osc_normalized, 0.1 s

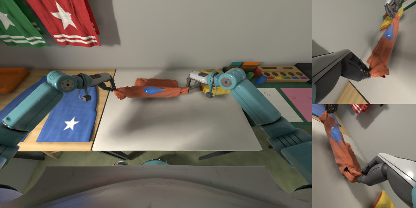R 547 -190 896, 19 14 -97, 78 57 24, 0, tips 16 37 125, 22 51 126, 7 51 126. L 525 239 906, 20 -15 -97, -79 57 -24, 0, tips 15 -37 125, 21 -51 126, 4 -48 125. Base. Head 0 57. Camera 139 0 1346, 54 0 -84, 0 -100 0

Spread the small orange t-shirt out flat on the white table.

[-0.061, 0.000, -0.060, -0.019, 0.022, 0.006, 1.00, 0.000, 0.000, 0.000, 0.000, 0.000, 0.000, 0.000, 0.000, 0.000, -0.062, -0.002, -0.070, 0.014, 0.022, -0.010, 1.00, 0.000, 0.000, 0.000, 0.000, 0.000, 0.000, 0.000, 0.000, 0.000, 0.000, 0.000, 0.000, 0.000, 0.000]
